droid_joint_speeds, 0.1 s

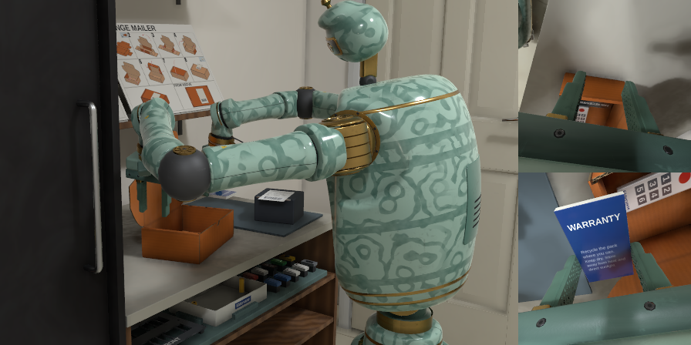R joints 105 31 -94 99 111 -101 103, 557 -124 126, 21 -2 -98, 6 100 -1, 59. L joints 92 54 -71 108 123 -109 4, 520 231 161, 12 -18 -98, 99 10 10, 44. Torso joints 238. Base. Camera -242 1448 544, 38 -90 -21, -92 -39 1

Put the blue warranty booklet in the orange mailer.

[-0.01, -0.77, 0.02, -0.59, 0.06, 0.00, -0.03, 0.52, 0.00, 0.00, 0.00, 0.00, 0.00, 0.00, -0.01, 0.60, 0.000, 0.000, 0.000, 0.00]
